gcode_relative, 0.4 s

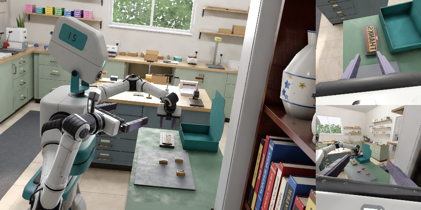R 330 -317 1330, 47 88 -7, 87 -48 -13, 128. L 479 434 1027, -2 60 -80, 100 3 0, 56. Base. Camera 449 -1414 1704, -2 96 -29, 99 5 10

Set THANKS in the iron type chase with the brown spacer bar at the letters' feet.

M2
